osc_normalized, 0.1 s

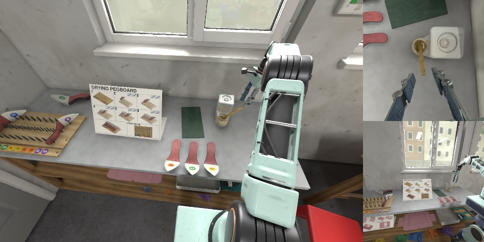R 667 -147 203, -1 15 -99, 99 13 1, 46. Base. Head 6 49. Camera -2 143 757, 66 7 -75, 10 -99 0

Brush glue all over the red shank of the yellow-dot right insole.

[0.000, 0.003, -0.012, -0.001, 0.014, -0.021, 0.34, 0.000, 0.000, 0.000, 0.000, 0.000]
